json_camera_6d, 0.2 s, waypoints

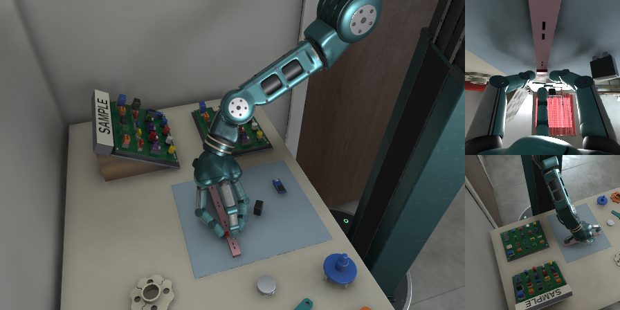R -5 146 699, 23 97 -1, 93 -22 -28, 29, tips 0 -23 152, 20 11 152, -19 11 153. Base. Camera 1370, 0 -74 -67
{"arm": {"position": [-0.005, 0.146, 0.699], "rotation": [0.277, -0.054, 0.960, 0.934, -0.220, -0.281], "gripper": 0.029, "thumb": [0.000, -0.023, 0.152], "index": [0.020, 0.011, 0.152], "middle": [-0.019, 0.011, 0.153]}, "base": [0.000, 0.000, 0.000]}

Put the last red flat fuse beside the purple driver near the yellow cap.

{"arm": {"position": [-0.005, 0.150, 0.704], "rotation": [0.282, -0.053, 0.958, 0.934, -0.214, -0.287], "gripper": 0.030, "thumb": [0.000, -0.023, 0.152], "index": [0.020, 0.011, 0.153], "middle": [-0.020, 0.011, 0.153]}, "base": [0.000, 0.000, 0.000]}
